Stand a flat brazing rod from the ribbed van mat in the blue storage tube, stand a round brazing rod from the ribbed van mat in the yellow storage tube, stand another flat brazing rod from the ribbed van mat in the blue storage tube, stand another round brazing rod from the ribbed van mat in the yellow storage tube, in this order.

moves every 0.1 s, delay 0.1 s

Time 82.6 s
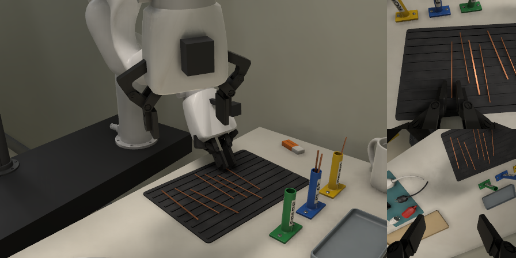C524 R499553372503600507594495534089e391492371 L518606443537579451420500440013e435489501

hold
hold
hold
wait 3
L501495500
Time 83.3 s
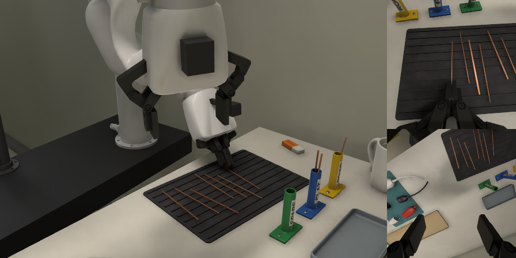C524 R499553372503600507594495534089e391492371 L518606443537579451420500440001e435489501

L502488500499499501500
L505477500496493504500
L509468500492486508500
L515464500487479513500e498500536
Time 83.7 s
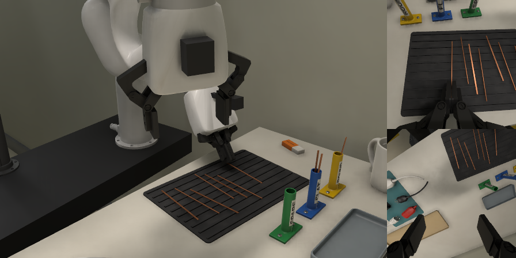C524 R499553372503600507594495534089e391492371 L520597443537579451427492432001e433489510

L518465501483473518500e493503528
L521465501480468521500e487505518
L524463500478464524500
L528463500476461527500
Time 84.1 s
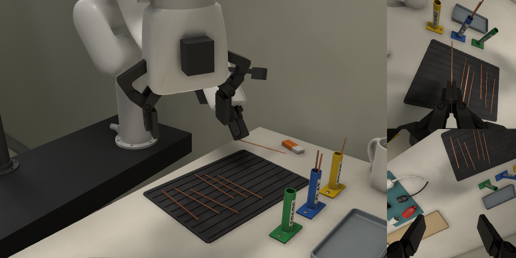C524 R499553372503600507594495534089e391492371 L527584443537576447462461416001e430490518

L528465500475461529500
L528468499475462530500
L530468497475462530500
L530470495475463531500
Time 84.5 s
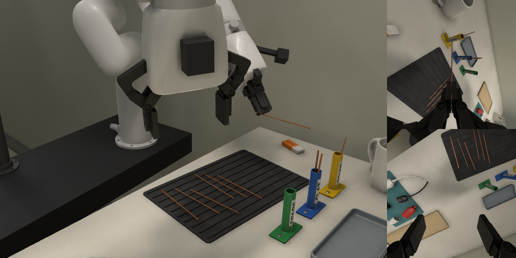C524 R499553372503600507594495534089e391492371 L539570443538572441530431435001e429490514

L529472493475464532500
L529473491475465532500
L529474488475466533500
L530476485475466534500
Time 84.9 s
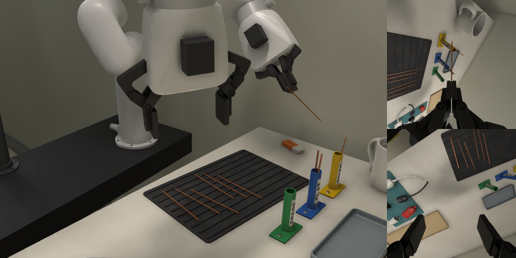C524 R499553372503600507594495534089e391492371 L553557439538566435585448497001e437488510

L531479482476468534500
L529483479479473530500
L525490478484479522500
L519496480490486514500
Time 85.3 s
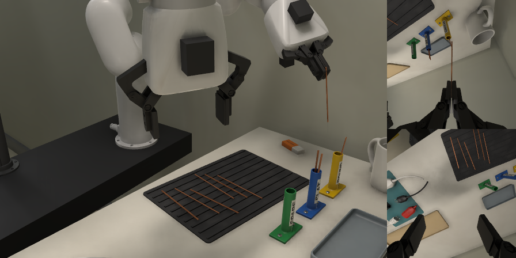C524 R499553372503600507594495534089e391492371 L564550432537562431591489539001e450486507

L512501485495494507500
L506502492498498502500
hold
hold
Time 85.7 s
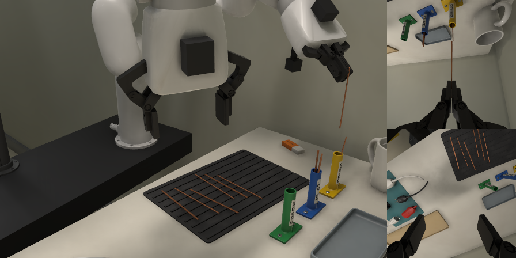C524 R499553372503600507594495534089e391492371 L569550427537561430588500547001e455485507

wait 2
L500500500
L500501500
L501506500
L502513501
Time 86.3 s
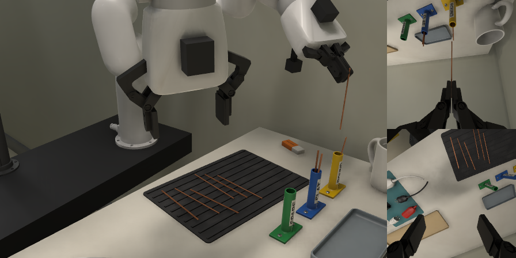C524 R499553372503600507594495534089e391492371 L569550427538561430588500547001e455485507

L502521501499500501500
L502526501
L501526501499500501500
L500523501
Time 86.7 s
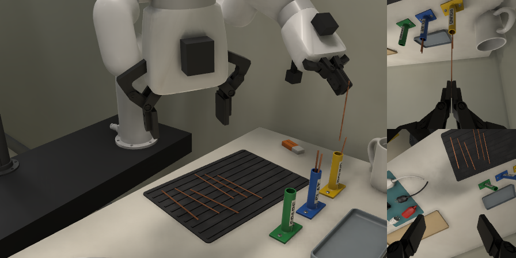C524 R499553372503600507594495534089e391492371 L569560427537560429588501547001e461485506

L500521501499500500500
L500524500499500501500
L500527501
L500527500499500501500
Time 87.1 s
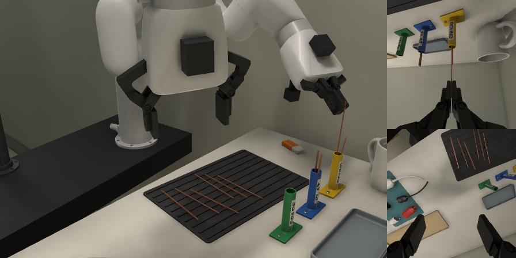C524 R499553372503600507594495534089e391492371 L569569428536560428588503547001e467486506

L499527499
L500525500499500500500
L500520500499500500500
L500516500
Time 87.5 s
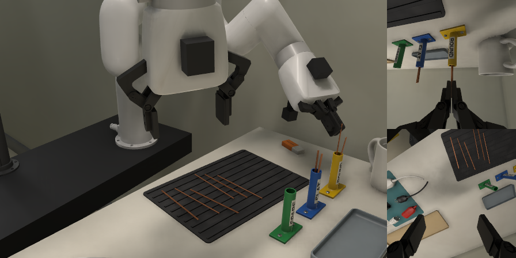C524 R499553372503600507594495534089e391492371 L569581428536559427588504547001e474487505

L499508500
L499503500
hold
L500500500500500501500
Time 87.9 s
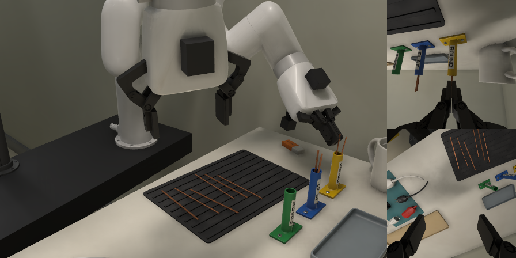C524 R499553372503600507594495534089e391492371 L569583428536559427588504547001e475488505

hold
hold
hold
L500500500500500500510
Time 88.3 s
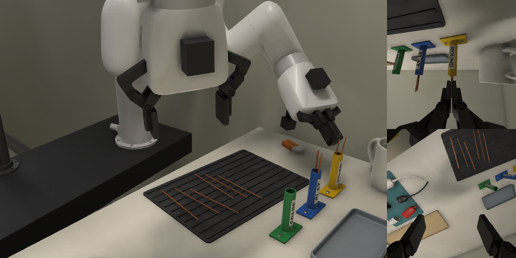C524 R499553372503600507594495534089e391492371 L569583428535559427588505547001e475488505

hold
hold
hold
L499499502
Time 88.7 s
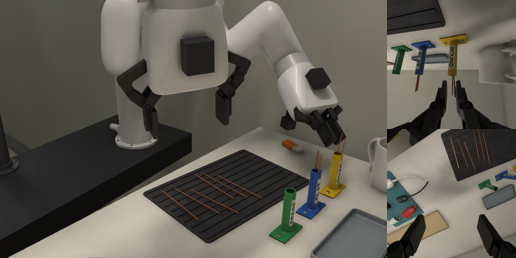C524 R499553372503600507594495534089e391492371 L569583428535559427588505547016e475488505

L498496505
L495491511
L491485518500499500500
L488480524500498500500
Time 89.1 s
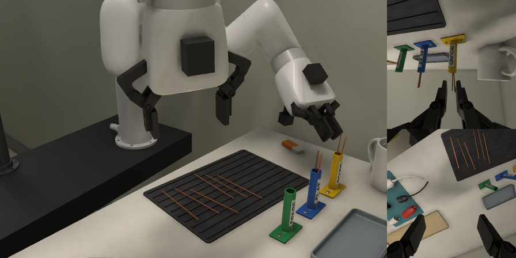C524 R499553372503600507594495534089e391492371 L567580432536559428588505548016e469486506

L487476527500496500500
L486476528500495500540e452499502
L486475527500494500540
L487477525500494501540
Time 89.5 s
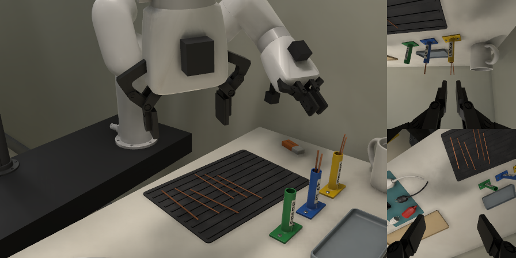C524 R499553372503600507594495534089e391492371 L561569443541559430584505554027e449486507

L489478522500494500540
L492484516500496500540
L494489510500497500533
L497494506
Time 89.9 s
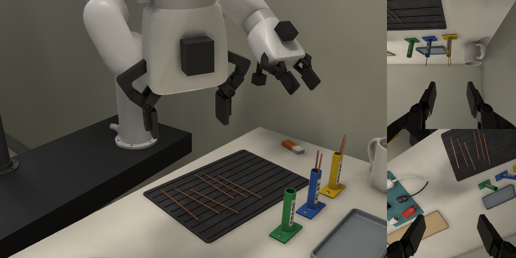C524 R499553372503600507594495534089e391492371 L557562450546559433580505559060e436488508

hold
hold
hold
hold
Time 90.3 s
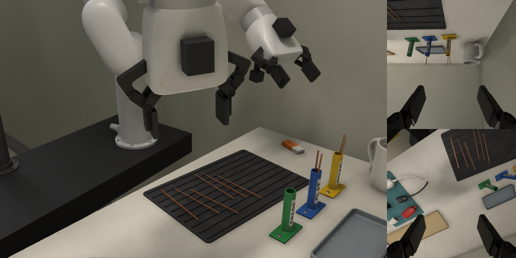C524 R499553372503600507594495534089e391492371 L557562451546559433580505560089e435489508

hold
hold
hold
hold
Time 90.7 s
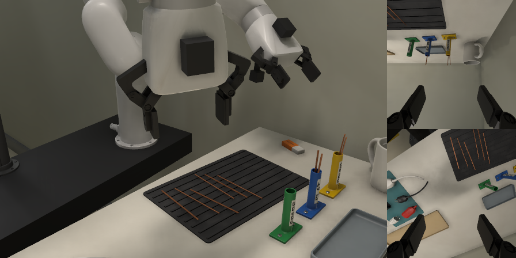C524 R499553372503600507594495534089e391492371 L557562451546559433580505560089e435489508

hold
hold
hold
hold
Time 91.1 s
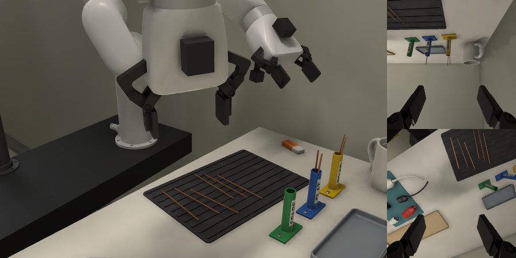C524 R499553372503600507594495534089e391492371 L557562451546559433580505560089e435489508

done
